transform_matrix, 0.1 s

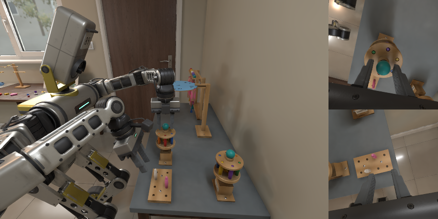R 427 -222 153, 40 0 -92, 0 -100 0, 34. L 477 -29 180, 0 0 -100, 99 12 0, 40. Base. Camera 527 -586 513, -9 90 -42, 100 9 -1
right matrix: 0.917 -0.001 0.399 0.427 -0.002 -1.000 0.003 -0.222 0.399 -0.003 -0.917 0.153; gripper: 0.034
left matrix: -0.120 0.993 0.000 0.477 0.993 0.120 0.000 -0.029 0.000 0.000 -1.000 0.180; gripper: 0.040
base: 0.000 0.000 0.000

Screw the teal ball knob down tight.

left gripper: 0.000
